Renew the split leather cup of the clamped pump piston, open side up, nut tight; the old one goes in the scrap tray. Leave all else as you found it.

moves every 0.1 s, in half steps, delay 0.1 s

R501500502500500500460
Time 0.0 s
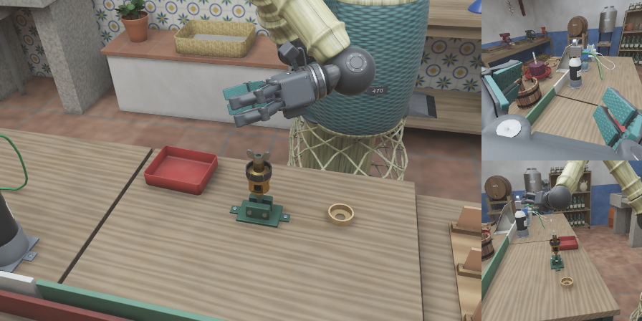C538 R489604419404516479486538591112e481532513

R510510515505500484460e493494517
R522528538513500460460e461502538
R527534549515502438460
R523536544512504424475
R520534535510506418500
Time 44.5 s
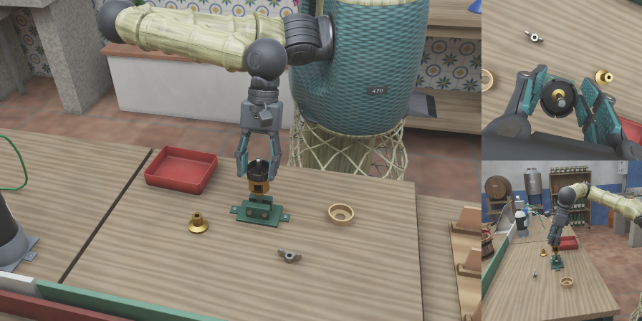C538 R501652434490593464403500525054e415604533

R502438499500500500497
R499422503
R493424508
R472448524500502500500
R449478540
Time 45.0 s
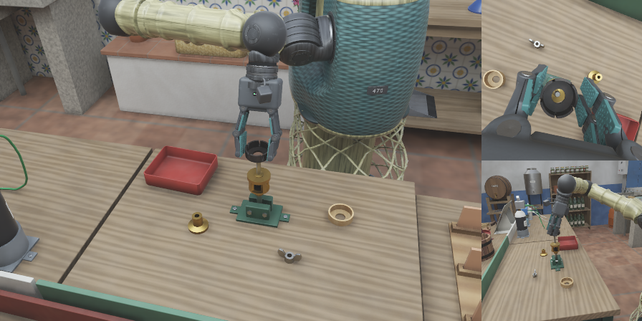C538 R500635436490593464403500525054e415601536

R428506553500504500500
R422526558500506500500
R424540562501506502500
R426544561501508502500
R427548558501508502500e487626565
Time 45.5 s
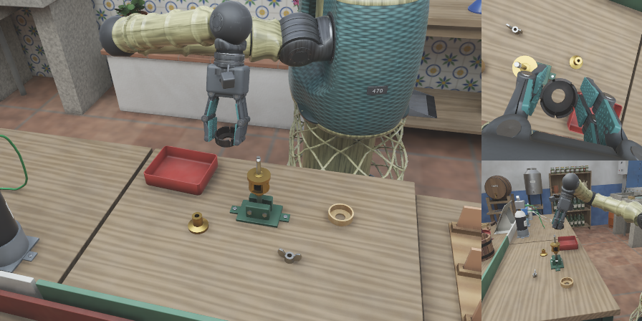C538 R478641452489592464405501530054e406632554

R428554557503508501500e495618573
R428558557503508501500e504610577
R430560556501508502500
R433564553501506502500
R440568549501506502500
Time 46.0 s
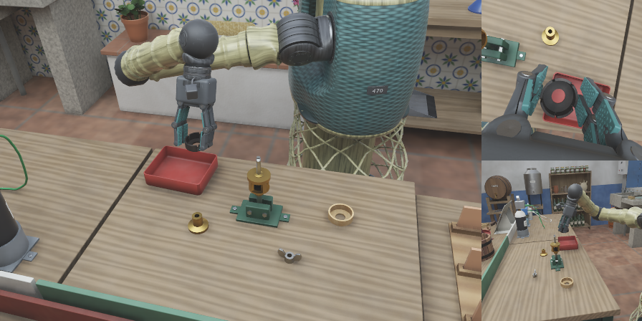C538 R458657468487593465407501536054e409664575

R454564537e522560577
R468558525e516530566
R485534515501502502500e509514538
R497510506
hold
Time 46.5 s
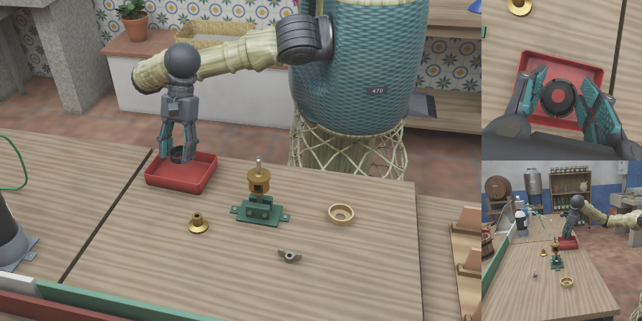C538 R450669474486593465408500538054e412674588

hold
R502528499
R502554499
R500556500
R500544500
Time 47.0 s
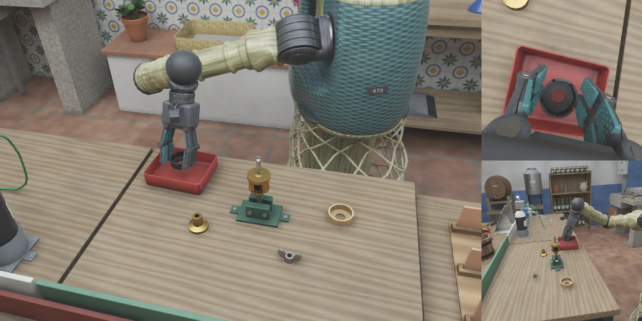C538 R450676474485593466408500539054e414676592

R503530501
R503514501500500500514
R500504500
hold
hold
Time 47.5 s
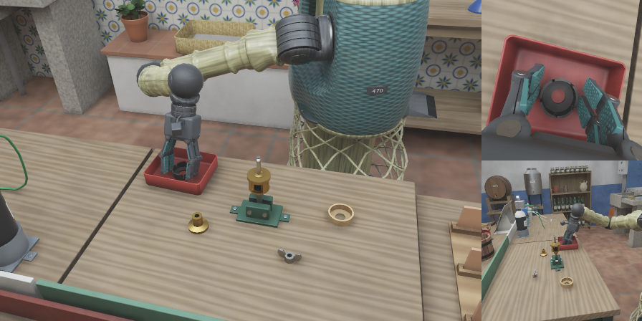C538 R450682474485593466408500539068e415678594

hold
hold
R503468501500500500512
R506438499
R524424490500498500500
R544424480500496500500
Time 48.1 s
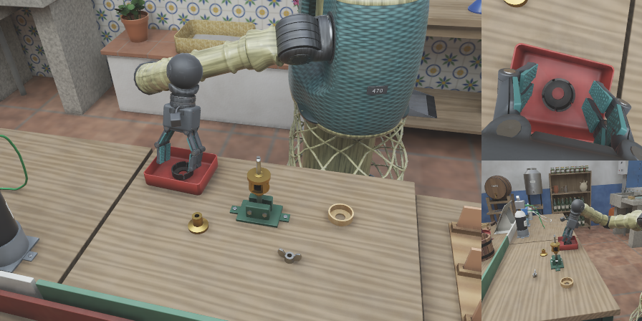C538 R452671473486593465407500538080e412673588

R563428470500494500500
R578436464500492500500
R586442462500490500500
R588448461500490500500
R592454459500488500500
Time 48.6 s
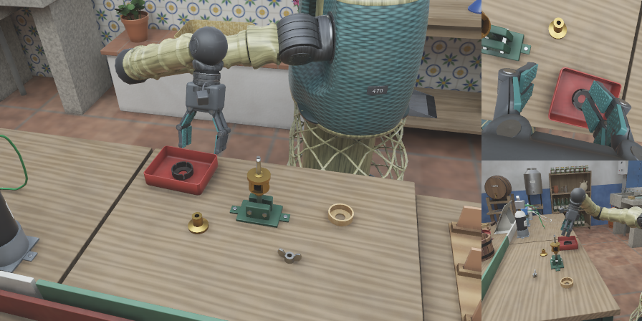C538 R476653462488593464405499530080e406648566

R593458459502486499500
R595462458501486497500
R597468457499484498500
R598474458499484498500
R599478456499484498500
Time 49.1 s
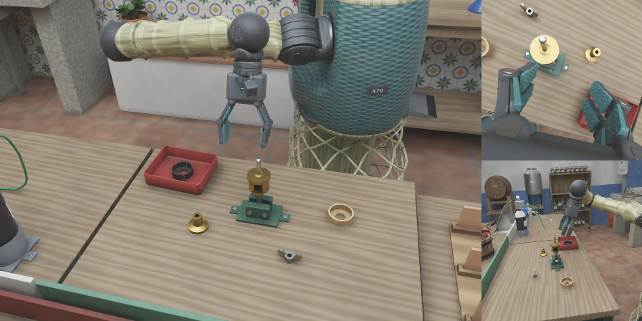C538 R500644452493593464402499518080e410618542

R600484455499482498500
R600490455499482498500
R602498454499484498500
R600510455499484498500
R599526456499484498500e553454416
